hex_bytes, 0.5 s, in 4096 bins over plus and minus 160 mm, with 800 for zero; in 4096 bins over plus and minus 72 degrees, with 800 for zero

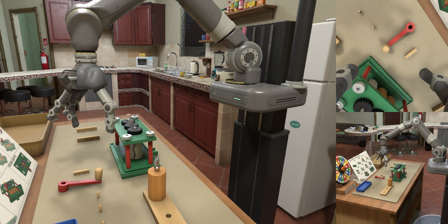R -233 201 611, -2 100 -2, -94 -1 35, 104, tips 0 -69 176, 30 125 157, 0 58 178, -30 125 157. Base. Camera 412, 0 26 96, 100 0 0

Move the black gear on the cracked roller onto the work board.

3A55AC7BE80B7E54EC7EE800897801800800800800791800800800800800800800
